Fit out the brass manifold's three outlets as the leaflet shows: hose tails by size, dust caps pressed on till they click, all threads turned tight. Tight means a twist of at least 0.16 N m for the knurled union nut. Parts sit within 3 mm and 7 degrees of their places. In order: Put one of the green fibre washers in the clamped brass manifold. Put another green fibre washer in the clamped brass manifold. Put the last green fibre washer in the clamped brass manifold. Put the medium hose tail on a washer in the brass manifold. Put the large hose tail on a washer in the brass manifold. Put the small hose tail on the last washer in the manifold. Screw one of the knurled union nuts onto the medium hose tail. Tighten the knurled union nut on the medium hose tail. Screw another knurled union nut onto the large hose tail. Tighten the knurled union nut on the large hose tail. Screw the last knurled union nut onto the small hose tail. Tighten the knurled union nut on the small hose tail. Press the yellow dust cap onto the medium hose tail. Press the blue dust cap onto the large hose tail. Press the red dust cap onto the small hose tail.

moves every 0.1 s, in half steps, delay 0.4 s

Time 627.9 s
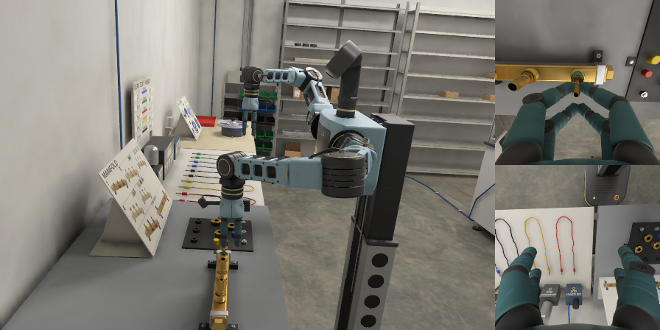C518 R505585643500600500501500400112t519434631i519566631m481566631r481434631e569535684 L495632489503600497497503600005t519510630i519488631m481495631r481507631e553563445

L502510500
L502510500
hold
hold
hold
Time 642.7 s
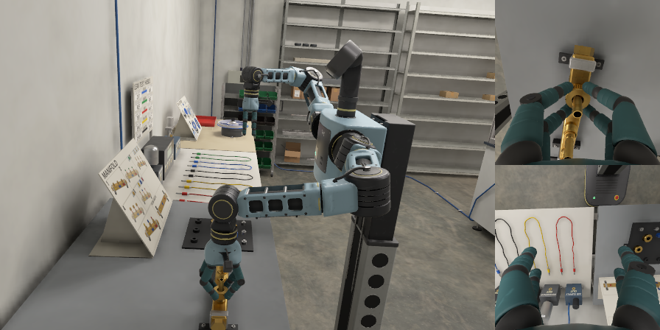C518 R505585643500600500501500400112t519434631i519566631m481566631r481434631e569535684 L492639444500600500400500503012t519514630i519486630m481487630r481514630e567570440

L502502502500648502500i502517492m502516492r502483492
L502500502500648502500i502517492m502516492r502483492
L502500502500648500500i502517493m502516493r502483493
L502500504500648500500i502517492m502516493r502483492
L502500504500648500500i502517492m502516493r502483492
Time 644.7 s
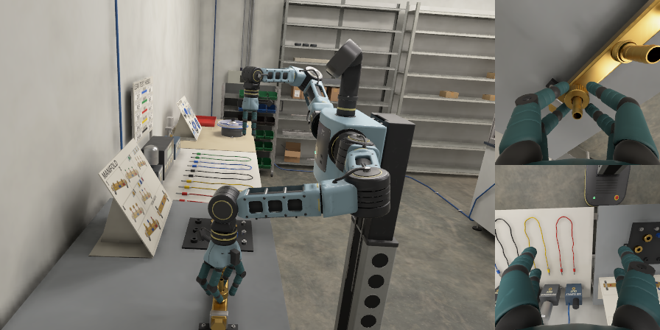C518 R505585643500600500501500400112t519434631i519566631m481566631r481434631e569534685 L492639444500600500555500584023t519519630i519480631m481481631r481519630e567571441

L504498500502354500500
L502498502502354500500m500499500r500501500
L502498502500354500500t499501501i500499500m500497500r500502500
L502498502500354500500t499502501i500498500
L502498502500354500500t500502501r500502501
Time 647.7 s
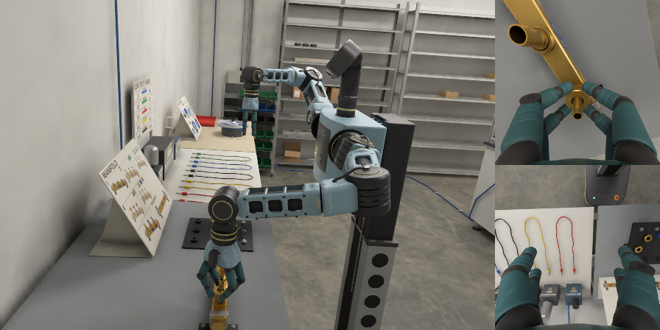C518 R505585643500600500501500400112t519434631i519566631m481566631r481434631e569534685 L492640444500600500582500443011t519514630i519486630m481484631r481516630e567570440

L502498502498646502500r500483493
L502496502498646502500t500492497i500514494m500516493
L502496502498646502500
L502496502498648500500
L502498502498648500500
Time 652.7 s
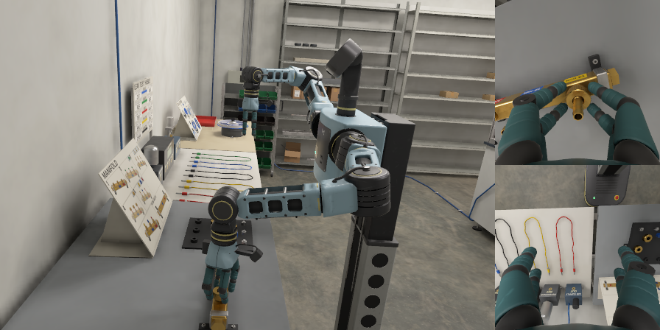C518 R505585643500600500501500400112t519434631i519566631m481566631r481434631e569534685 L492640444500600500492500400029t518522631i519477631m481477631r481523631e567570440

L502498500500400500500t500495500i500504500m500504500r500496500
L502498500500446500500i500504500m500499500r500501500
L502498502500480500500t500501500i500501500m500499500
Lt500496498i500506498m500508497r500494498
Lt500493497i500511496m500515495r500487496
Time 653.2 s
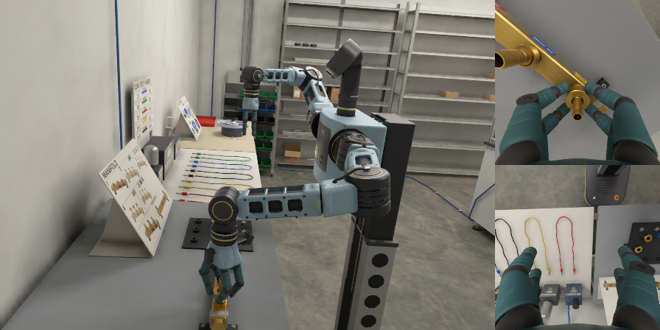C518 R505585643500600500501500400112t519434631i519566631m481566631r481434631e569534685 L492640444500600500580500441018t518517631i519483631m481482631r481518631e567570440

Lt500491496i500512495m500515494r500485495
L502498500500526502500t500492497m500513495r500487495
L502498502500570502500m500513495
L502498502500612500500r500487495
L502498502498636500500t500492497i500512495m500514494r500486494
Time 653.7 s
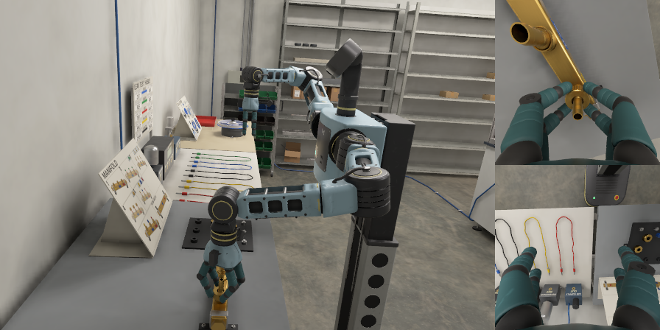C518 R505585643500600500501500400112t519434631i519566631m481566631r481434631e569534685 L492640444500600500589500454013t519515630i519486630m481484631r481516630e567571441

L502498502498644500500t500491496i500514494m500516493r500484493
L502498502498646500500t499490496i500516493m500518492r500482492
L502498502500646500500
L502498502500646500500
L502498502500646500500
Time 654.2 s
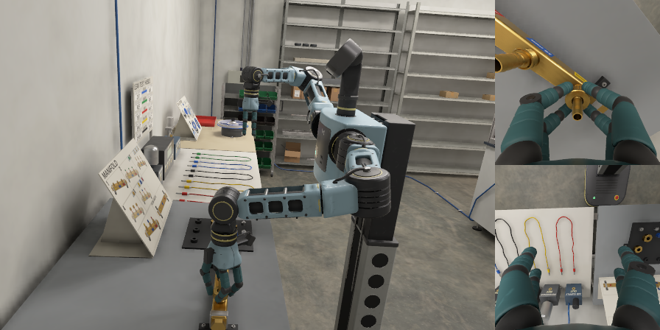C518 R505585643500600500501500400112t519434631i519566631m481566631r481434631e569534685 L492640444500600500547500412011t519514630i519486630m481485630r481516630e567571440

L502498502498648500500
L502498502498648500500
L502498502498648500500
L502498504500646500500
L502498504500646500500
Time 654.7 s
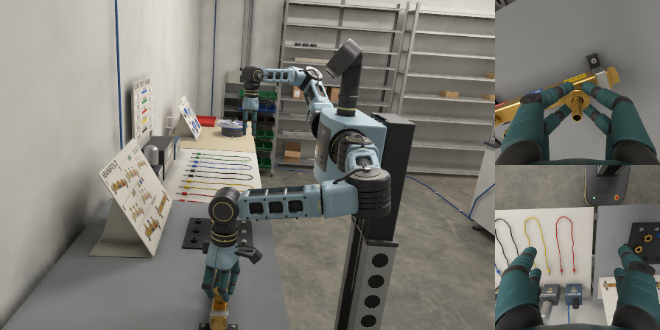C518 R505585643500600500501500400112t519434631i519566631m481566631r481434631e569534685 L492640444500600500448500415010t519513630i519487630m481485630r481515630e567571440

L502498504500646502500
L502498504500648502500
L502498504498648502500
L502498504498648500500
L502498504498646500500
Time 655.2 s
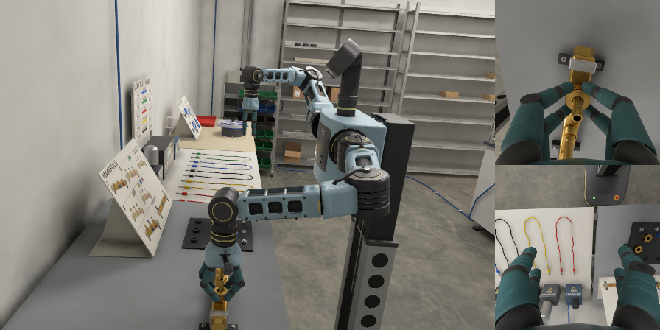C518 R505585643501600500501500400112t519434631i519566631m481566631r481434631e569534685 L492640443500600500400500503010t519513630i519487630m481486630r481515630e567571441

L504498504500646500500
L504498504500646500500
Re498498498 L504498504500646500500e498494500
L504498504500646500500
L504498504500648500500
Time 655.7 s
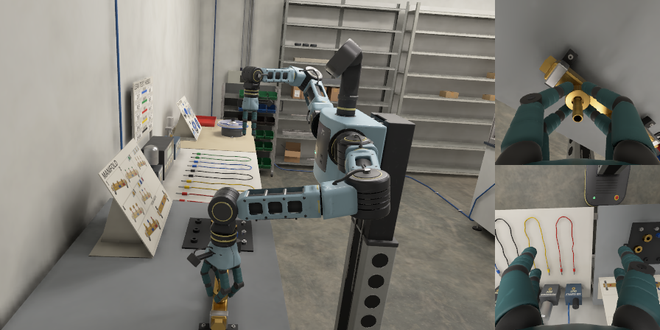C518 R505585643501600500501500400112t519434631i519566631m481566631r481434631e569534685 L492640444500600500452500588010t519513630i519487630m481485630r481515630e567571441

L504498502500648500500
L504498502500648500500
L504498502500622500500t500495499i500508497m500509497r500491497
L504498502500580500500t500501500i500499500m500499500r500499500
L504498502500536500500t500502500i500498500m500498500r500502500
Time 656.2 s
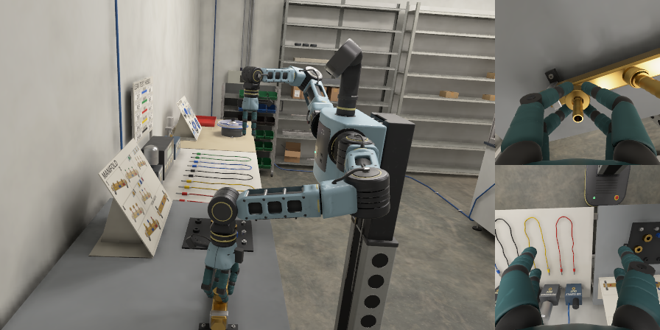C518 R505585643501600500501500400112t519434631i519566631m481566631r481434631e569534685 L492640444500600500552500585010t519513630i519487630m481485630r481515630e567571441

L502498502500504500500t500504500i500497500m500497500r500504500
L502498502500468500500t500504500i500497500m500497500r500505500
L502498500500424500500
L502498500500388500500m500498500r500501500
L502498500500366500500
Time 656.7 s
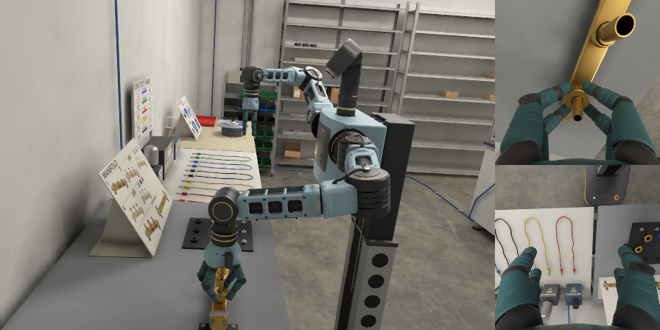C518 R505585643500600500501500400112t519434631i519566631m481566631r481434631e569534685 L492640444500600500593500536015t519515630i519483630m481483631r481517630e567571441

L502498502500360500500
L502500502500358500500t500502500i500498500m500499500r500501500
L502498502500358502500
L502498502500358502500
L502498502500358500500t499502501i500499500m500499500
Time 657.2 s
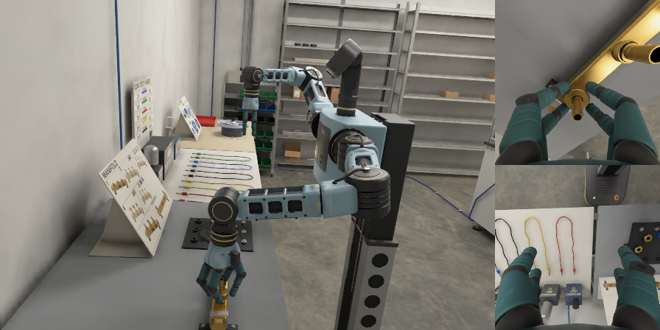C518 R505585643500600500501500400112t519434631i519566631m481566631r481434631e569534685 L492640444500600500555500584021t519518630i519481631m481480631r481521631e567571441

L502498502500358500500i500499500
L502498500500358500500r500501500
L502500500500356500500t500501500i500499500m500499500
L502500500500356500500
L502498502500358500500
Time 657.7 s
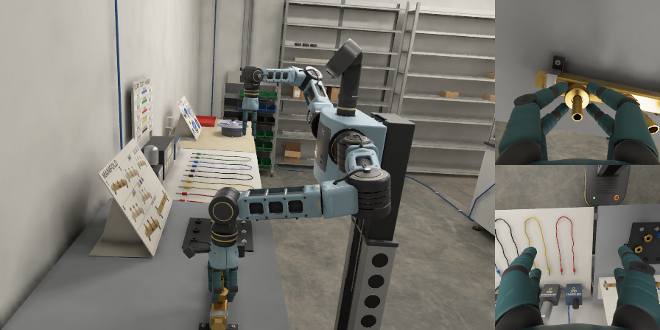C518 R505585643500600500501500400112t519434631i519566631m481566631r481434631e569534685 L492640444500600500458500591026t519521631i519479631m481478631r481522631e567571440

L502498502500358500500e498496498
L502498502500358500500
L500498502500358500500
L502500502500358500500
L502500502500358500500
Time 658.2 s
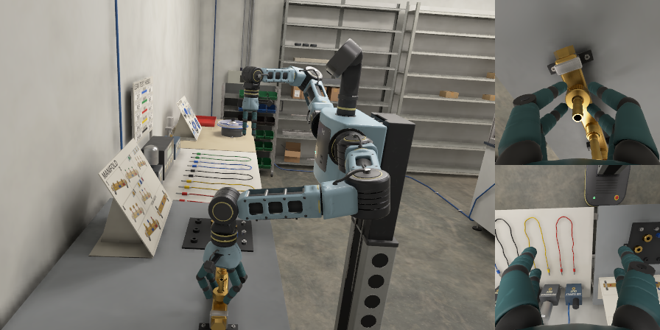C518 R505585643500600500501500400112t519434631i519566631m481566631r481434631e569534685 L492640444500600500401500512028t518522631i519478631m481477631r481522631e567571441

L502498500500358502500
L502498500502358500500t500499500i500502500m500503500r500498500
L502498500502358500500t500494499i500509498m500509498r500492498
L502498502502356500500t500496500i500504500m500504500r500496500
L502498502500358500500t500496501i500503501m500504501r500497501
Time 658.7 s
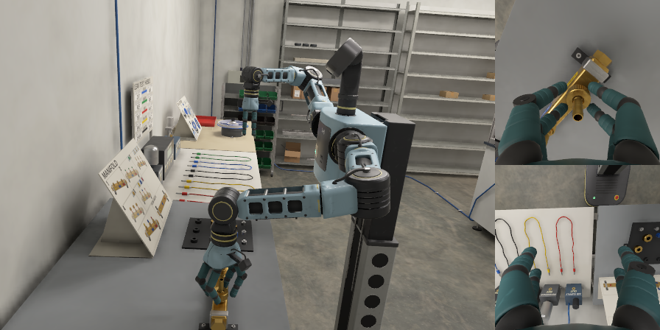C518 R505585643500600500501500400112t519434631i519566631m481566631r481434631e569534685 L492640444500600500437500422028t519522631i519478631m481477631r481522631e567571441

L502500502500382500500t500497501i500502501m500503501r500503501
L502498502500426500500t500495500i500503500m500501500
L502498502500466500500t500494500i500505500m500499500r500502500
Lt500499499
Lt500497498i500503499m500506498r500496499
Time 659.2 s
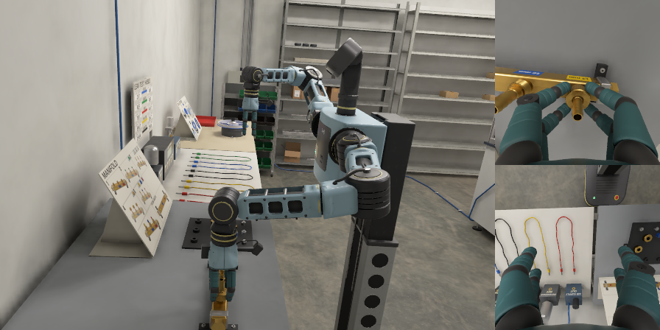C518 R505585643500600500501500400112t519434631i519566631m481566631r481434631e569534685 L492640444500600500532500405019t519518631i519483631m481483631r481518631e567571441

Lt500493497i500509496m500515495r500488497
L502498500500506500500t500488495i500516492m500521491r500482493
L502498500500542500500t500491497i500511495m500515495r500488496
L502498500500584502500
L502498500500618502500m500513495r500489496
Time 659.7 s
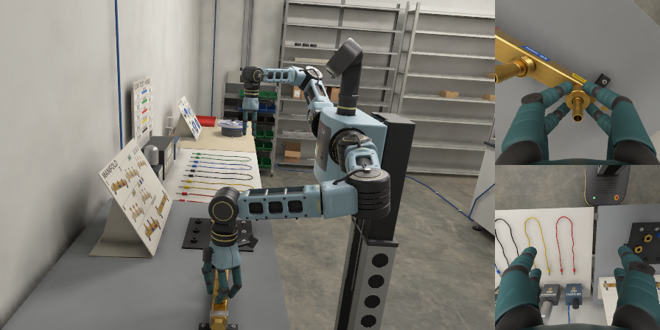C518 R505585643500600500501500400112t519434631i519566631m481566631r481434631e569534685 L492640444500600500553500415012t519514631i519486631m481483631r481519631e567571441

L502498500500632500500t499492497i500512495m500515494r500487495
L502498500498634500500t499491496i500514494m500517493r500485494
L500498500498636500500t499490495i500516492m500518491r500483493
L500498500498636500500i500516493
L500498502498636500500t499490496m500518492
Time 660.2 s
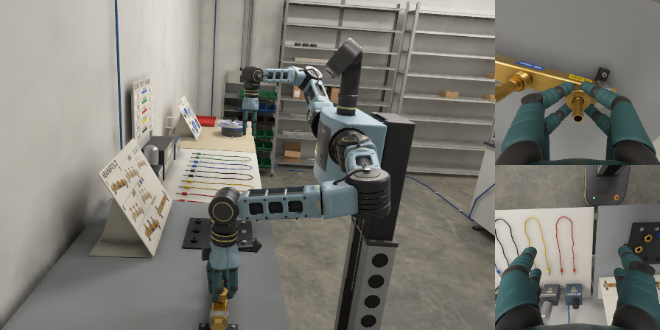C518 R505585643500600500501500400112t519434631i519566631m481566631r481434631e569534685 L492641444500600500510500401008t520512630i519488630m481485631r481517630e567571441

L500496502500636500500
L500496502500636500500
L500498502500636500500
L500498504498636502500
L500496504498636502500
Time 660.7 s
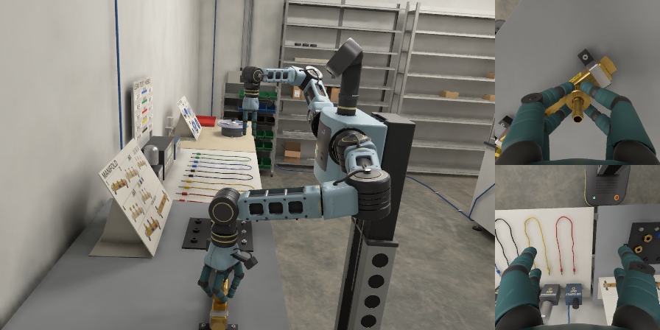C518 R505585643500600500501500400112t519434631i519566631m481566631r481434631e569534685 L492641444500600500424500435007t520511630i519488630m481486630r481516630e567572441

L502496504500636502500
L502498504500636500500
L502498504500628500500
L503496506498592500500
hold
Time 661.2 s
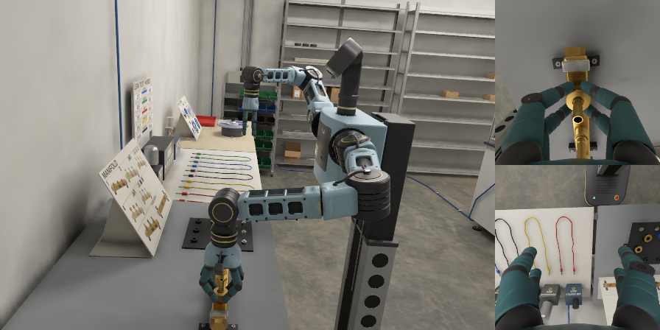C518 R505585643500600500501500400112t519434631i519566631m481566631r481434631e569534685 L492641443500600500403500525007t520511630i519488630m481486630r481516630e567572441

L503496506500518500500
hold
hold
hold
L503496506500546502500
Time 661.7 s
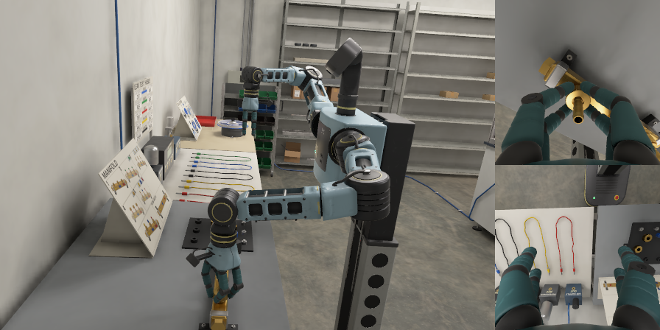C518 R505585643501600500501500400112t519434631i519566631m481566631r481434631e569534685 L492641443500600500441500581007t520511630i519488630m481486630r481516630e567572441

L503496506500584502500
L504496504500584500500
L504496504500552500500
hold
hold
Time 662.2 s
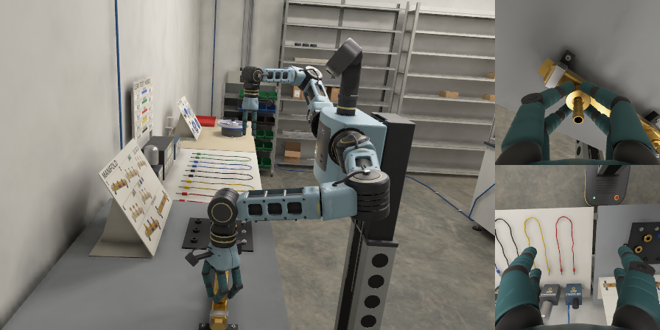C518 R505585643501600500501500400112t519434631i519566631m481566631r481434631e569534685 L492641443500600500452500588007t520511630i519488630m481486630r481516630e567572441

hold
hold
L505496505500546500500
L505496505498584500500
L504496504498584500500
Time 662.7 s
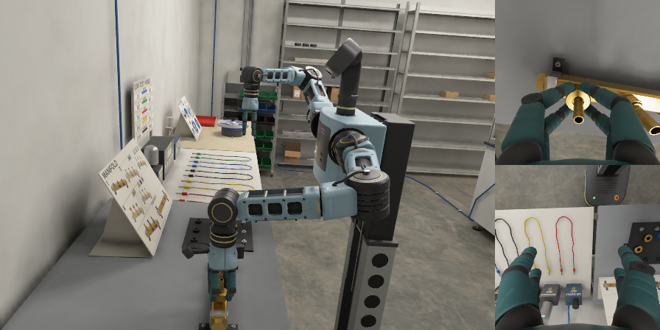C518 R505585643501600500501500400112t519434631i519566631m481566631r481434631e569534685 L491641443500600500481500598007t520511630i519488630m481486630r481516630e567572441

L504496504
hold
hold
hold
hold
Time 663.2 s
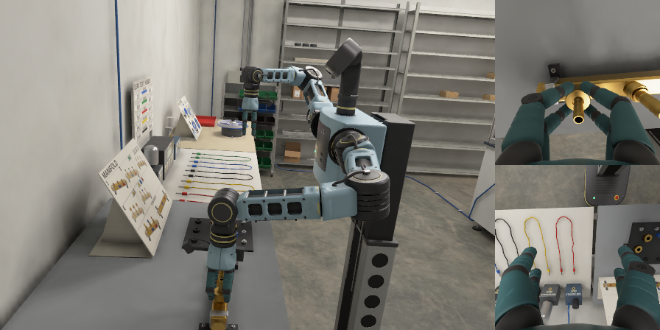C518 R505585643501600500501500400112t519434631i519566631m481566631r481434631e569534685 L491641443500600500517500598007t520511630i519487630m481486630r481516630e567572441

Lt499494497i500514493m500515493r500486494
Lt499501499i500505497m500506497r500494498
Lt499509501i500494500m500495500r500503500
Lt499512502i500491501m500491501r500506501
Lt499511502i500491501m500491501r500506501
Lt499506501i500493501
Lt499502500i500497500m500498500r500502500
Lt499500500
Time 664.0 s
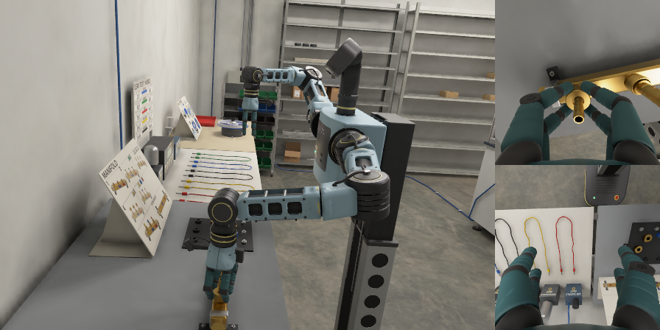C518 R505585643500600500501500400112t519434631i519566631m481566631r481434631e569534685 L492641444500600500521500598015t520516630i519484630m481484630r481518630e567572441

L502494502i500501500
L502482502t500499500
L502462504500496500500i500500501
L502442504500488500500i500499500
L504422518500476500500
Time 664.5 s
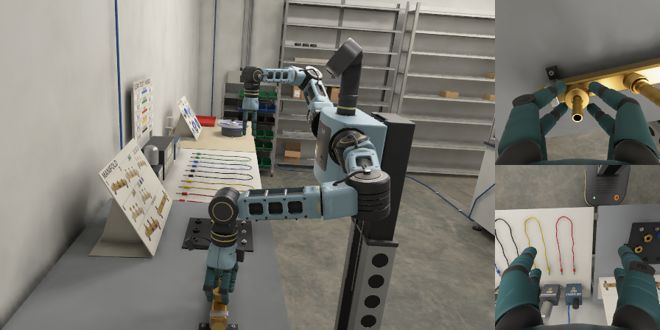C518 R505585643501600500501500400112t519434631i519566631m481566631r481434631e569534685 L492641444500600500521500598030t519523631i519477631m481477631r481523631e567572441

L504404538502464500500
L504404568502452500500t500501500
L505418598502442500500i500501500
L506444622500436498500
L506470638500434498500
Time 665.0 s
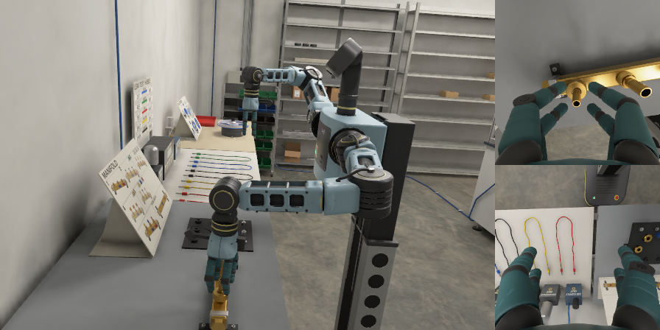C518 R505585643500600500501500400112t519434631i519566631m481566631r481434631e569534685 L492631445500600500513500599030t519523631i519476631m481477631r481523631e569570440

L505492644502434498500
L505510646502434500500e441512515
L507522644502434500500e436514520
L507528644502434500500
L506534642502434500500
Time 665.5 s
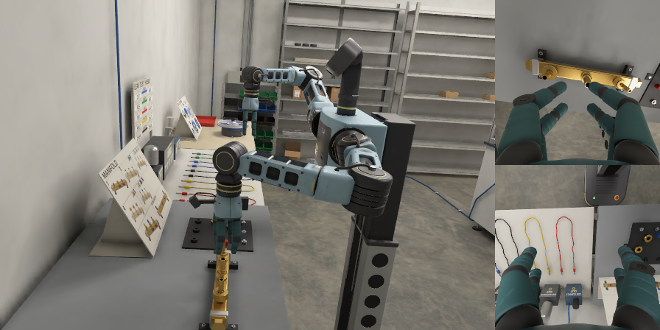C518 R505585643500600500501500400112t519434631i519566631m481566631r481434631e569534685 L492617466500600499472501596030t519523631i519477631m481477631r481523631e563571441

L506538640502434500500
L506544638502434500500
L508546638502434500500
L508548636502434500500
L508550636502432500500
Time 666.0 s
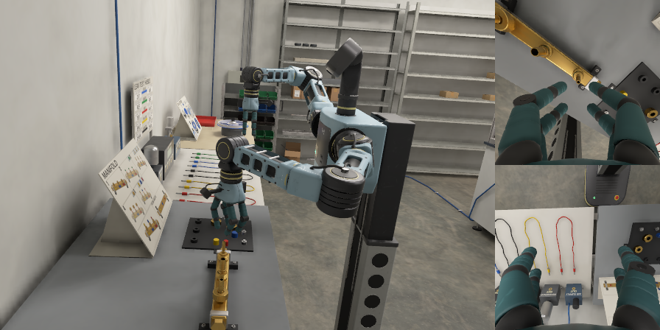C518 R505585643500600500501500400112t519434631i519566631m481566631r481434631e569534685 L493622496500600499432500573030t519523631i519477631m481477631r481523631e549575447

L506550634502432502500
L506552634502432502500
L507552632502434502500e437538596
L507550626502434502500
L505546614502436502500
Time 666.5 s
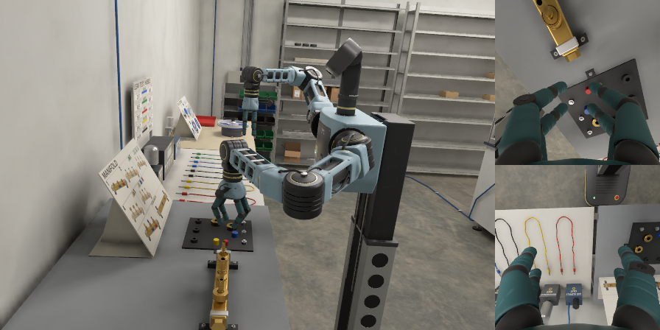C518 R505585643500600500501500400112t519434631i519566631m481566631r481434631e569534685 L493632524500600499406501534030t519523631i519477631m481477631r481523631e531583461

L505538598502440502500
L505528576502448502500
L504518554502458502500
L502510532502472500500
L502504514500484500500
